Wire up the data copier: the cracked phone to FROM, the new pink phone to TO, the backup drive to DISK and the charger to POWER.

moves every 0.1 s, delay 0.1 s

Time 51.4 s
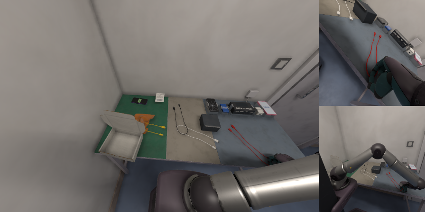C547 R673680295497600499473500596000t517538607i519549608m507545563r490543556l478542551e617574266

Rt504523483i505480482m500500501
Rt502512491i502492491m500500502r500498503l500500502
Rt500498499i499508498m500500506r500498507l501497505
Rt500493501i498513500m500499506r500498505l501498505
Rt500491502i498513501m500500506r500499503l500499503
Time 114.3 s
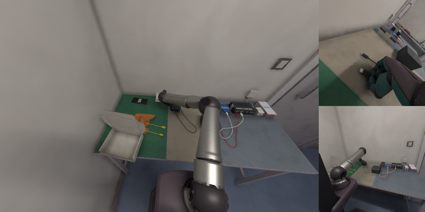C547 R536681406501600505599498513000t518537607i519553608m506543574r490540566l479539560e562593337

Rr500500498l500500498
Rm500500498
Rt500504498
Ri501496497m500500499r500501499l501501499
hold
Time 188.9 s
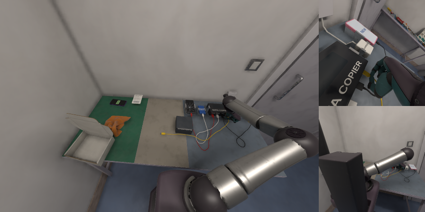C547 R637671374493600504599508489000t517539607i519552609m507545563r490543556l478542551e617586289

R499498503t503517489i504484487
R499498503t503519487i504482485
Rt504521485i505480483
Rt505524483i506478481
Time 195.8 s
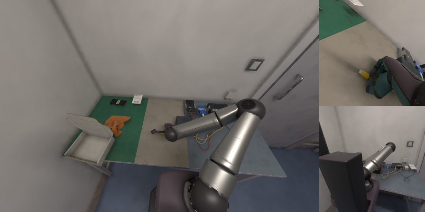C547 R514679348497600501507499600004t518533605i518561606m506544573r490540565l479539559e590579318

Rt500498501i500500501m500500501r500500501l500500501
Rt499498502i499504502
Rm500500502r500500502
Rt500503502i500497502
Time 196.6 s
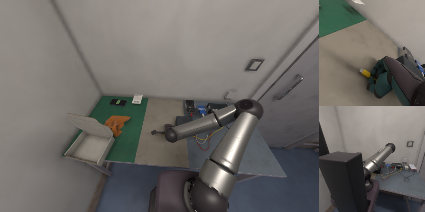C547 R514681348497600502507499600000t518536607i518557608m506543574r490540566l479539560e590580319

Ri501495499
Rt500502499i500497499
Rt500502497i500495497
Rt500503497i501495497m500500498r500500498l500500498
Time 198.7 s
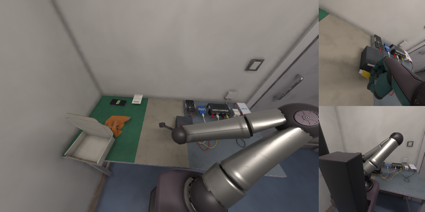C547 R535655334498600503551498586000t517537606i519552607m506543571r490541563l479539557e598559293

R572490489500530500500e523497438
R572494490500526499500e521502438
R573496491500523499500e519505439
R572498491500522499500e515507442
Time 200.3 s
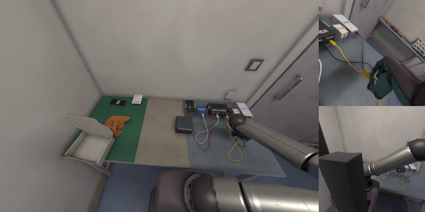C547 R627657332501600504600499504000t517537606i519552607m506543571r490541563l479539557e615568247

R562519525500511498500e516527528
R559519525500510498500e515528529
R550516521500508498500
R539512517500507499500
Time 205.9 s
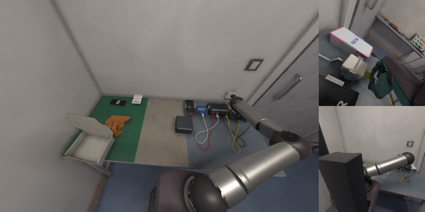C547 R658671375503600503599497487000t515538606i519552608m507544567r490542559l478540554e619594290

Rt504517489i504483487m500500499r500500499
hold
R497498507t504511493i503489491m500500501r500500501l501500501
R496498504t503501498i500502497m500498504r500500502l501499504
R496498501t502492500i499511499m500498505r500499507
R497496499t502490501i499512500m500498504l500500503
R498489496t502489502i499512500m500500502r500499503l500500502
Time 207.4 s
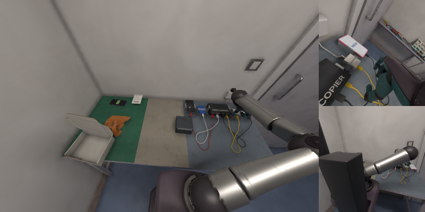C547 R644651370502600504600498498032t516514608i515579609m507544574r490541566l478539560e618581280

R435466491499488500500e488471487
R435466491499488500500e487472489
R435466492500488501500e486474491
R436466492500488501500e486476492
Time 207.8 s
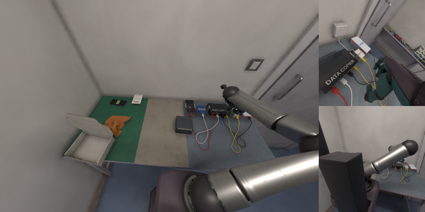C547 R623640367502600503599498512032t515514608i516579609m507544574r490541566l478539560e614572275

R436466492500488501500e485477494
R436466491499488500500e484478496
R436466491499487500500
R436466492499487500500
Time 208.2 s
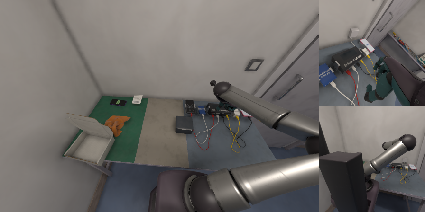C547 R603629365501600503597498525032t515514608i516579609m507544574r490541566l478539560e610564273

R436466492499488500500
R436466492500488500500
R436467491500488500500
R436467491500487500500e483485507
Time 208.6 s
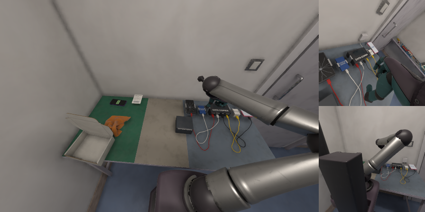C547 R582618363501600503592498538032t515514608i516579609m507544574r490541566l478539560e604557273

R436467491499488500500e483487510
R437467492499488501500e482487512
R440468492499489501500
R449472493499490500500
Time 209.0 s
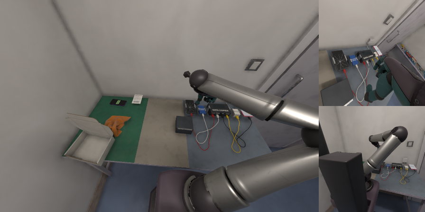C547 R562608361501600503586498550032t515514608i516579609m507544574r490541566l478539560e598552276

R460478494500492500500
R475486496
hold
hold
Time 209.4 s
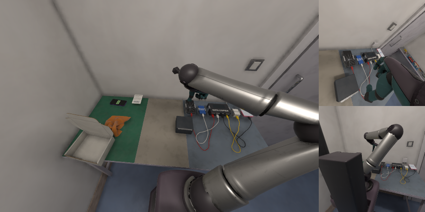C547 R550601359501600502582498557032t515514608i516579609m507544574r490541566l478539560e593548279

hold
hold
B500501500
B498508500
B495520500
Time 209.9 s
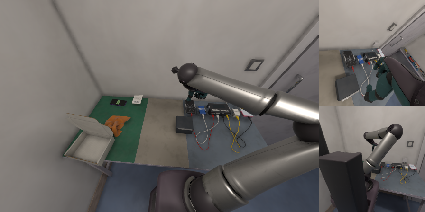C547 R549601359501600503582498557032t515514608i516579609m507544574r490541566l478539560e592548279

B492534500
B489546500
B487555500
B486559500
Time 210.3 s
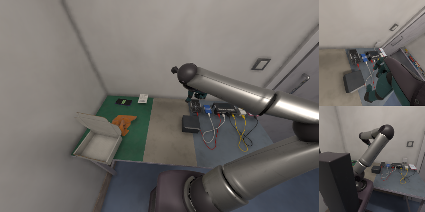C547 R549601359501600503582498557032t515514608i516579609m507544574r490541566l478539560e595548279

B486558500
B487553500
B489545500
B492535500
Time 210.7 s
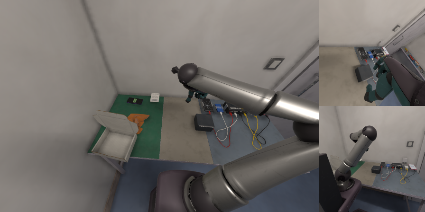C547 R549601359501600503582498557032t515514608i516579609m507544574r490541566l478539560e596548279

B495522500
hold
R503500499
hold
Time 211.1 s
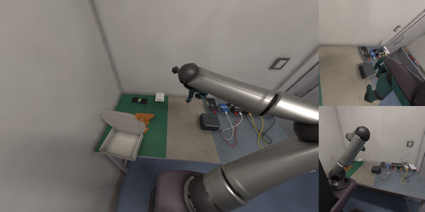C547 R550601359501600503582498557032t515514608i516579609m507544574r490541566l478539560e593548279

hold
hold
hold
hold
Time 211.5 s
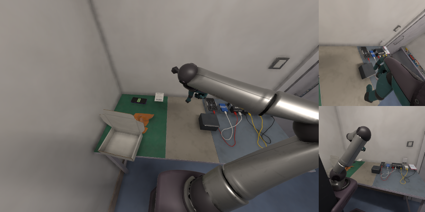C547 R549601359501600503582498557032t515514608i516579609m507544574r490541566l478539560e592548279

hold
R490499497500498500500
R478499496500496500500
R461499494500492500500
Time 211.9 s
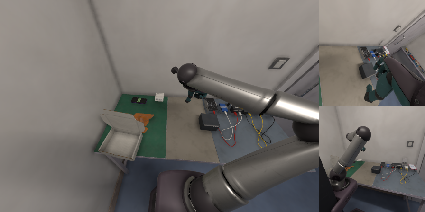C547 R548601359501600502581498558032t515514608i516579609m507544574r490541566l478539560e592548279

R449500493500490500500
R440500492500488500500
R435499491500487500500
R433499490500486500500
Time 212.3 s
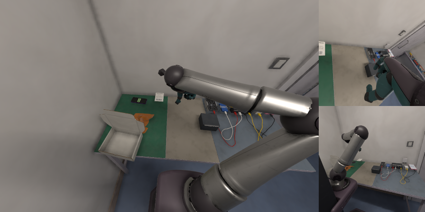C547 R532601357501600502574498567032t515514608i516579609m507544574r490541566l478539560e586546284

R433499490500486500500
R433499490500486500500
R433499490500487500500
R433499490500487500500
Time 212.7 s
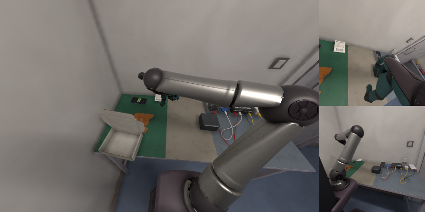C547 R510601354501600502563498577032t515514608i516579609m507544574r490541566l478539560e576543291

R433499490500487500500
R433499490500486501500
R433499490500486501500
R434499490500486501500
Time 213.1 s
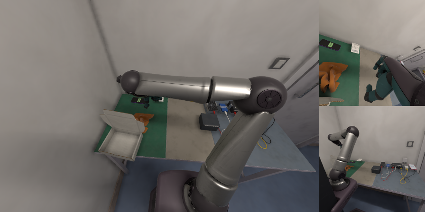C547 R488601352501600502551498586032t515514608i516579609m507544574r490541566l478539560e562543299

R434499490500486500500
R434499490500486500500
R434499490500487500500
R435499490500487500500
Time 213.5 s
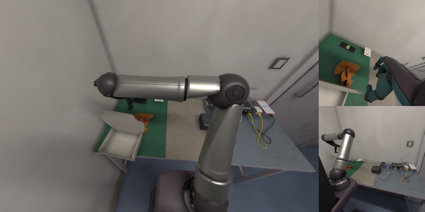C547 R467601349501600502537498593032t515514608i516579609m507544574r490541566l478539560e548545307

R439499491500488500500
R448499492500489501500
R460499493501491501500
R476500495
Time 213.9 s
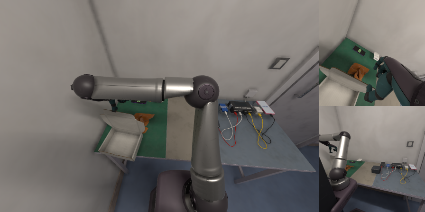C547 R448601346501600501525498597032t515514608i516579609m507544574r490541566l478539560e533550312

hold
hold
R500499499
hold
hold
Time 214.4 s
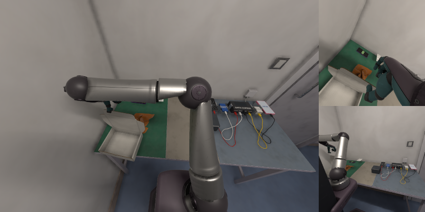C547 R443601346500600502521498598032t515514608i516579609m507544574r490541566l478539560e528551312

hold
hold
R502499498
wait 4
Rt501498504i500503505m499500504r500499501
Rt503491511i501511513m499501520r500497512l501498505
Rt503483515i502520515m498522542r499508538l501500525
Rt497479510i504521508m498555544r497544553l497524546
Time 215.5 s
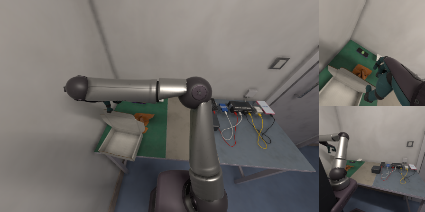C547 R443601346500600502521498598037t517511613i515584616m506543581r490539569l479539561e529551312

Rt499484504i505513502m499553528r498562542l492559539
Rt499490500m500539509r499552517l492562516
Rt500495499m500518500r500527501l496537497
Rr500513498l500515493
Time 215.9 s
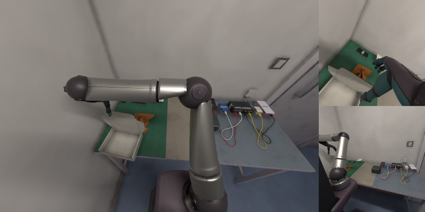C547 R443601346500600502521498598096t516490623i520606624m504598626r488594624l472589609e529551312

Rl500507496
Rt499500500
Rl499504498
Rl499504498
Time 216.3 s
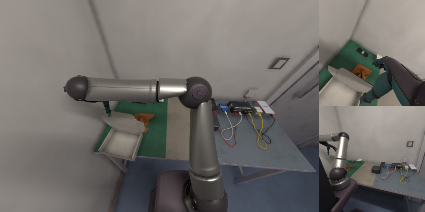C547 R443601346500600502521498598096t516488623i521605624m504606625r487606622l473600604e529551312

hold
hold
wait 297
R502507498499497500500t500504501i500498501m500497500r500498500l500498501
R502516498498493500500t500517501i500488501m500488500r500488500l501491505
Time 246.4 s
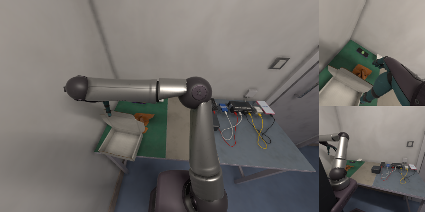C547 R443601346500600502521498598096t515488623i521605624m504606625r487607622l472604602e529551312

R503525498498492500500m500488500l501492504e509509511
R503530499499493500500t500513500i500488500m500488500r500489500l501494503
R502533499t500513500i500490500m500488500r500489500l500493503
R501534499t500515500i500488500m500488500r500489500l500491503
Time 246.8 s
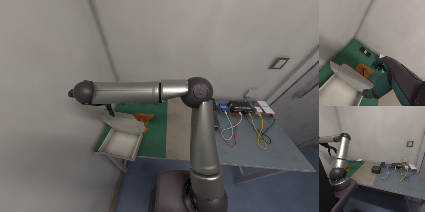C547 R444607345500600500514500599073t515505624i521593625m504594625r488594622l473596607e531553315

R501535499t500514500i500489500m500488500r500489500l500489502
R501535498t500511500i500489500m500488500r500489500l500487500
R501533499t500509500i500488500m500488500r500488500l500489500
R501529498t500508500i500487500m500488500r500488500l500489500
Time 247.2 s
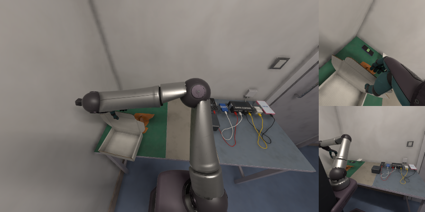C547 R444619346500600500513500599043t515520624i521578626m504578625r488580622l473582609e531556318

R501519499t500508500i500488500m500488500r500487500l500488500
R501510499t500502499i500497499m500499499r500492500l500491500
Rt500501500i500496500m500496500l500497500
Ri500498500m500499500r500493500l500493500
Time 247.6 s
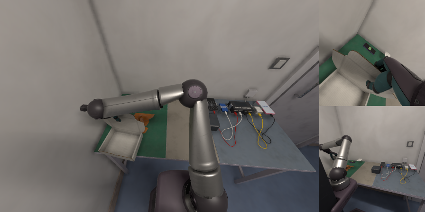C547 R444626346500600500513500599021t515529624i521565625m504565625r488565622l472568609e530558320

Rt501506499i500494499m500496500
Rt500504500i500494500m500495500r500494499
Rt500504500r500494499l500494500
Ri500496500m500495500r500494500l500494500
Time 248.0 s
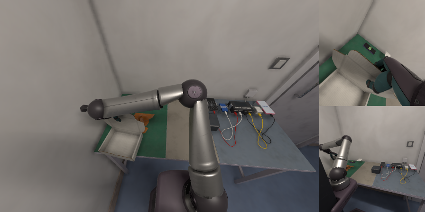C547 R444627346500600500513500599014t515532624i521560625m504563625r488559622l472561609e530558320

Rt500503501i500494500m500495500l500494500
Rt500504500m500495500r500496500l501495500
Rt500505500i500494500m500495500
Rt500506500i500500499m500495500
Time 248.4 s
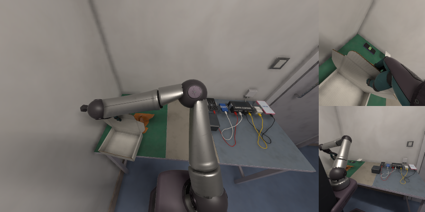C547 R444627346500600500513500599006t515535625i521555626m504556625r487553622l472554610e530558320

Rm500495500
Rt500505498i500495498m500500499r500496500l500496500
Rt501510496i500490498m500499498
Rt502516493i499488497m500497497r501497499
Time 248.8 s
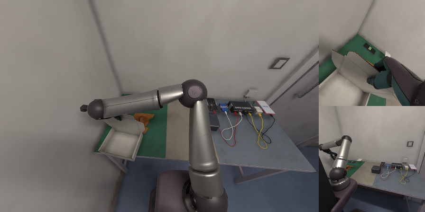C547 R444627346500600500513500599000t515538625i521554625m504553626r487551622l473552610e530558320

Rt502517493r501497498
Rt501518493i499490496m500497499
Ri499489496r500498499
hold
hold
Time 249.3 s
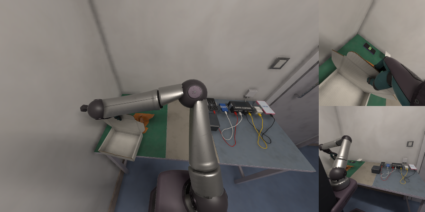C547 R444627346500600500513499599000t515538624i521552626m504551624r487550622l473549610e530558320

R501488499
R501476499
R501463499
R502456498
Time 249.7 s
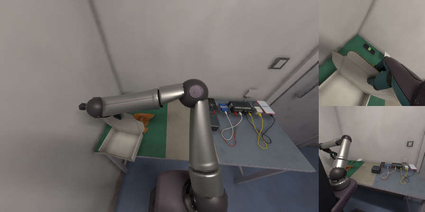C547 R444623345500600500513500599000t515538624i521552626m504551624r487549622l473549610e530557319

R502453499
R504452499
R510453500e509489490
R519456500500502500500
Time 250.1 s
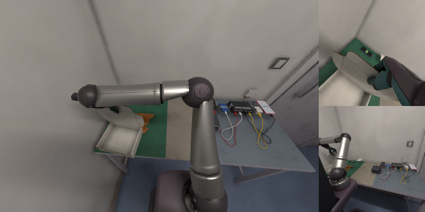C547 R444608346500600500513499599000t515538624i521552626m504551624r487549622l473549610e532553315

R533463502500506501500
R548471503500511501500
R560482505500514500500
R568491506499516500500
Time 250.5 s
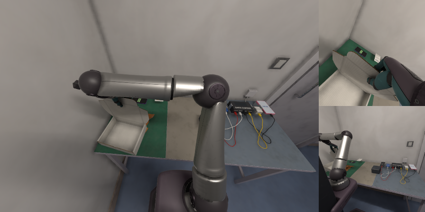C547 R455597347499600501520500598000t515538624i521552626m504551624r487549622l473549610e539548311

R571497506499516500500
R572498506500516500500
R572499506500516499500e546492476
R572499506500516499500
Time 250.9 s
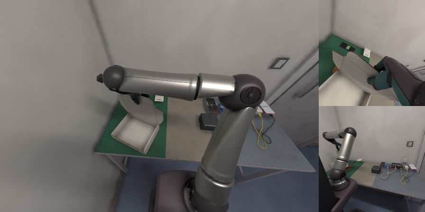C547 R480595350499600501539500592000t515538624i521552626m504551624r487549622l473549610e558543301

R573500507499515499500
R573499507500515500500
R573499506500515500500
R573499505500516500500
